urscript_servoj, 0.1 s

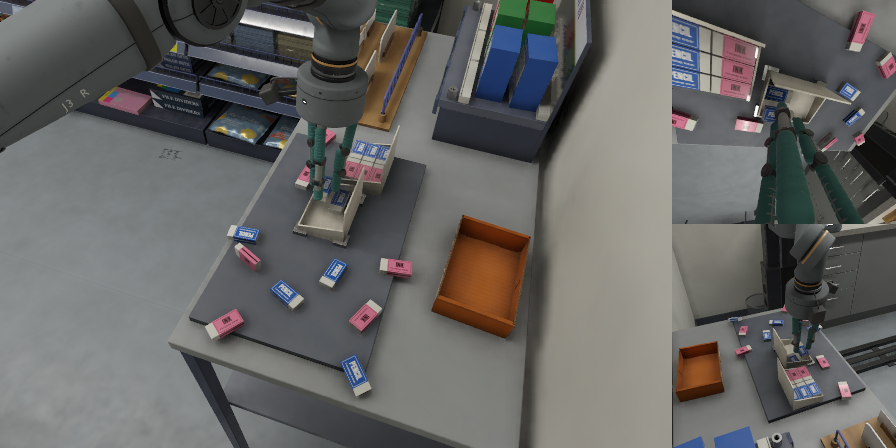R joints 15 7 73 48 -26 80 -13, 631 -226 916, -16 1 -99, -50 -87 7, 29. Torso joints 868. Camera 122 -396 1483, 60 17 -78, 31 -95 4
servoj([0.2643, 0.1181, 1.2690, 0.8391, -0.4556, 1.4013, -0.2316])
rq_move(198)
set_torso([0.868])

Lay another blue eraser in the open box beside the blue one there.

servoj([0.2654, 0.1186, 1.2737, 0.8377, -0.4545, 1.3968, -0.2320])
rq_move(203)
